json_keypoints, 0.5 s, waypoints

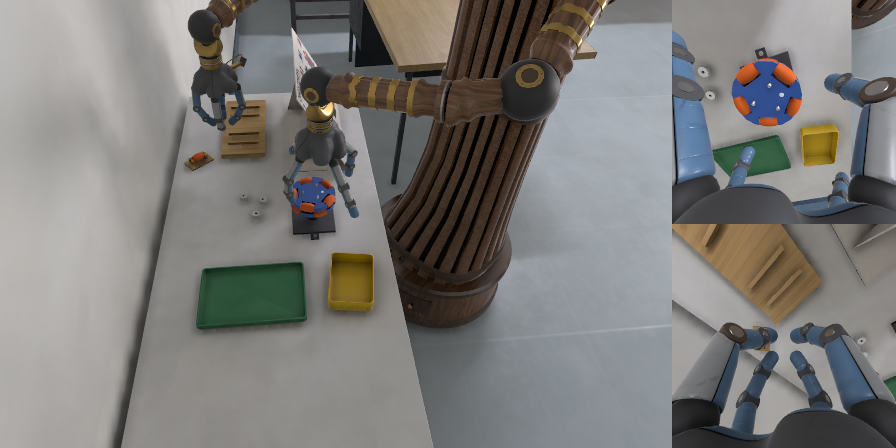R 646 -490 151, 1 0 -100, 64 77 1, 33, tips 0 -26 179, 26 0 179, 1 26 179, -26 0 179. L 639 -80 160, 0 1 -100, -98 21 1, 152, tips 0 85 179, 144 0 160, 0 -87 179, -146 0 157. Base. Camera 1257 544 991, -49 -45 -75, -69 72 2
{"right": {"points": [644.2, -490.8, 271.4, 628.5, -510.8, 151.1, 662.6, -470.0, 151.6], "thumb": [0.0, -26.4, 178.9], "index": [26.2, -0.2, 178.6], "middle": [0.5, 26.4, 178.9], "ring": [-26.1, 0.4, 178.8]}, "left": {"points": [639.1, -81.3, 279.7, 554.4, -61.3, 160.3, 722.7, -98.1, 159.1], "thumb": [0.0, 84.9, 178.9], "index": [143.6, 0.0, 159.8], "middle": [0.0, -87.0, 178.8], "ring": [-146.3, 0.0, 157.3]}, "base": [0.0, 0.0, 0.000]}

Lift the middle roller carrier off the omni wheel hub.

{"right": {"points": [637.7, -506.2, 272.3, 620.7, -526.0, 152.2, 655.5, -485.6, 152.4], "thumb": [0.0, -26.4, 179.0], "index": [26.5, -0.2, 178.8], "middle": [0.5, 26.7, 179.0], "ring": [-26.4, 0.4, 178.9]}, "left": {"points": [638.7, -114.2, 256.1, 565.2, -83.9, 136.0, 712.5, -144.7, 136.3], "thumb": [0.0, 81.5, 178.9], "index": [146.3, 0.0, 157.3], "middle": [0.0, -75.5, 178.8], "ring": [-146.3, 0.0, 157.4]}, "base": [0.2, 0.1, 0.000]}
